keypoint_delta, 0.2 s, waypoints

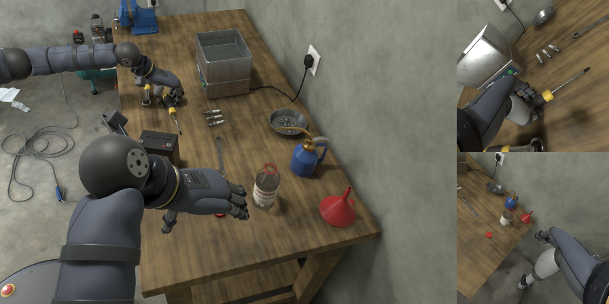R -23 493 289, 0 100 0, 90 0 44, 96, tips 15 -12 123, 21 106 124, 4 106 125, -13 107 122, -28 104 102. L -163 777 876, 0 100 0, -95 0 -30, 22, tips 16 -26 124, 21 -63 126, 4 -63 125, -13 -59 122, -28 -59 109. Camera 791, 3 76 65, 100 -4 0

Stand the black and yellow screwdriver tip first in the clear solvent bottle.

L500500500515499504486499495t501477493i499512496m500504498r500504499l500500500
